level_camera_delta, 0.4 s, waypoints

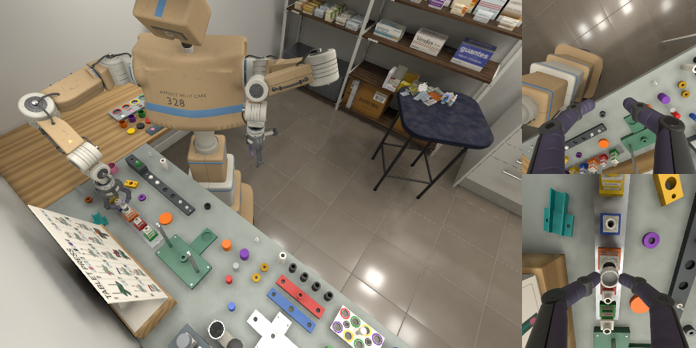R -541 972 558, 0 100 0, 64 0 77, 22, tips 0 -18 146, 0 20 146. L 7 779 658, 0 100 -1, 38 -1 -93, 37, tips 0 27 146, 0 -27 147. Base. Camera 1081, 3 80 60, 100 -4 0

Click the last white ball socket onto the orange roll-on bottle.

R501502501499500499486t500509497i500487495 L500500500498500501499t500499500i500500500 B500500501
